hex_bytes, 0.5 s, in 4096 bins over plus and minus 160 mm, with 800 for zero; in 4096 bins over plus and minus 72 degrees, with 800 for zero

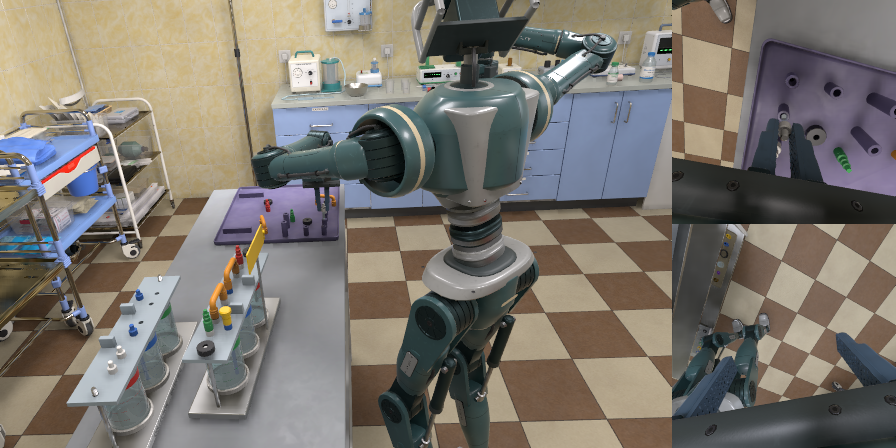R 408 392 1498, 0 100 0, 78 0 63, 110. L -75 654 1381, 0 100 -1, -100 0 0, 14. Base. Camera 731, -3 46 89, 100 5 0

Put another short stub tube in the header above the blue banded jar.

800800800800800800000AAD968453800800800E95800800800
